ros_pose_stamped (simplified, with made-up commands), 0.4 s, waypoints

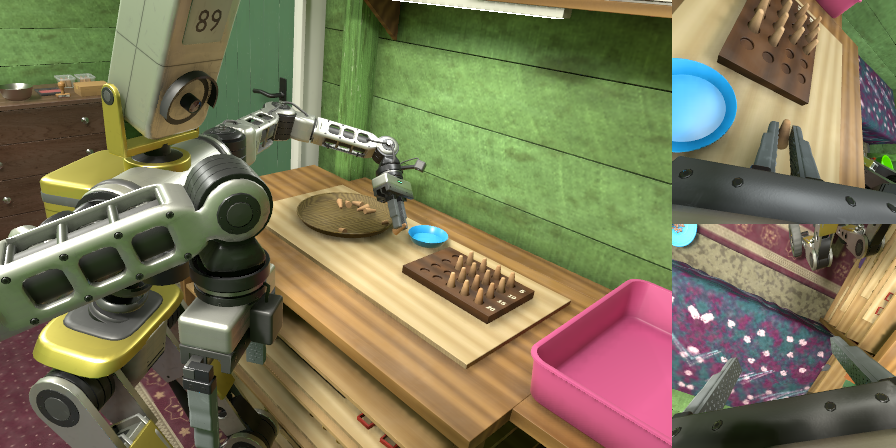R 318 -346 254, 0 0 -100, 0 100 0, 110. L 404 465 82, 35 -65 -67, -53 -73 43, 15. Base. Camera 487 -716 636, -18 88 -43, 97 23 6
right_pose: {position: {x: 0.3181, y: -0.3465, z: 0.2539}, orientation: {x: 0.000, y: 1.000, z: 0.000, w: 0.000}}
right_gripper: {position: 0.1100}
left_pose: {position: {x: 0.4040, y: 0.4647, z: 0.0820}, orientation: {x: 0.891, y: -0.209, z: 0.268, w: 0.302}}
left_gripper: {position: 0.0146}
base: {forward: 0.0000, left: 0.0000, turn_left: 0.000}

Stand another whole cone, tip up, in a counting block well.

left_pose: {position: {x: 0.4879, y: 0.3969, z: 0.0783}, orientation: {x: 0.778, y: -0.314, z: 0.472, w: 0.270}}
left_gripper: {position: 0.0106}
